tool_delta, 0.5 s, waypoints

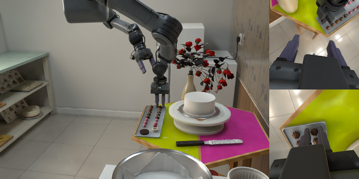R 121 530 1236, 1 100 0, 98 -1 -20, 21. L 74 370 1377, 35 78 -51, -82 0 -57, 70. Base. Camera 553, -1 33 94, 100 3 0

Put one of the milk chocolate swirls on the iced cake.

R498502475500500500495 L500500500 B500500500
